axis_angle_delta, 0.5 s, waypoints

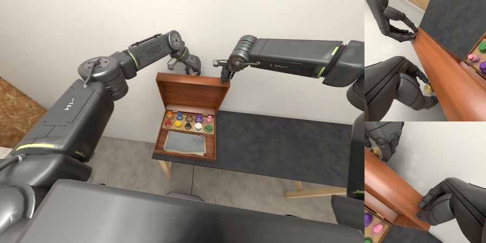R 641 -114 1209, 0 0 -100, 100 -1 0, 6, tips 12 30 105, 17 48 105, 3 48 105, -11 49 102, -23 50 92. L 695 33 1190, 37 0 -93, 1 100 0, 18, tips 13 -17 104, 13 -60 106, 5 -37 63, -8 -34 56, -18 -33 50. Base. Head 8 55. Camera 126 10 1574, 56 8 -82, 14 -99 0

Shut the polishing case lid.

right position: 0.0 -0.1 -0.3; rotation: 0.40 0.89 -0.22 0.3; gripper: 0.7; thumb: 0.0 -0.1 0.0; index: 0.1 0.4 0.0; middle: 0.0 0.0 0.1; ring: 0.0 0.0 0.0; little: 0.0 0.0 0.0
left position: 0.1 0.0 0.0; rotation: 0.07 0.33 0.94 0.5; gripper: 0.8; thumb: 0.0 -0.7 0.0; index: 0.0 0.5 -0.1; middle: 0.0 0.0 -0.1; ring: 0.0 0.1 0.0; little: 0.0 0.1 0.1
base: 0.0 0.0 0.0
